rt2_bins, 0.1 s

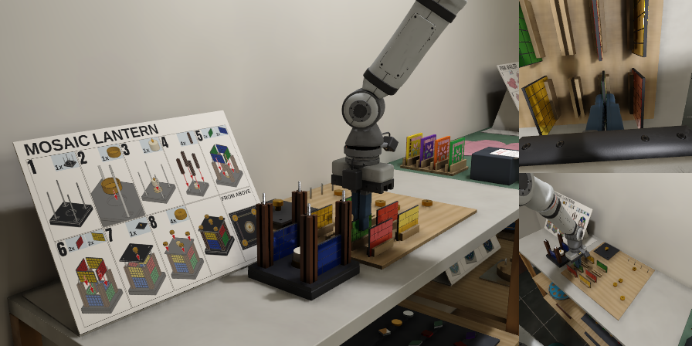R 555 123 52, 0 0 -100, -99 14 0, 3. Camera 119 1107 423, 55 -80 -24, -83 -56 -2

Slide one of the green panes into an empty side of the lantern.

0 128 128 134 128 128 128 255
